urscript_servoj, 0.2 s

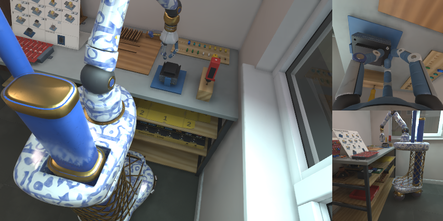R joints 8 29 -16 103 10 49 -14, 490 -160 984, 0 0 -100, 97 -25 0, 19, tips 0 -18 147, 15 8 147, -15 9 147. Torso joints 585. Base. Camera -395 -291 1628, 62 6 -78, 22 -97 10
servoj([0.1444, 0.5137, -0.2729, 1.8011, 0.1826, 0.8498, -0.2489])
rq_move(222)
set_thumb([0.000, -0.018, 0.147])
set_index([0.015, 0.008, 0.147])
set_middle([-0.015, 0.009, 0.147])
set_torso([0.585])
set_base([0.000, 0.000, 0.0000])

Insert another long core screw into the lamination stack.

servoj([0.1378, 0.5210, -0.2464, 1.7662, 0.1676, 0.8560, -0.3009])
rq_move(221)
set_thumb([0.000, -0.017, 0.147])
set_index([0.014, 0.008, 0.147])
set_base([0.000, 0.000, 0.0001])
